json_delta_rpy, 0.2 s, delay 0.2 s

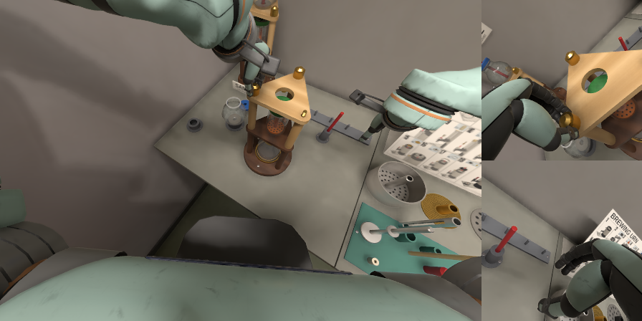R 410 -312 972, 0 0 -100, 65 -76 -1, 45, tips 13 11 104, 20 68 106, 6 69 106. L 433 -2 1079, 0 0 -100, -90 44 0, 15, tips 13 -25 104, 18 -54 106, 3 -51 105. Base. Head 4 55. Camera 142 5 1321, 43 4 -90, 7 -100 -1

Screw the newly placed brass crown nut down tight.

{"left": {"grip": 0.18, "thumb": {"thumb_x": 4.2, "thumb_y": 21.0, "thumb_z": 7.0}, "index": {"index_x": 0.1, "index_y": -14.2, "index_z": 4.1}, "middle": {"middle_x": -0.9, "middle_y": -11.0, "middle_z": 4.1}}}
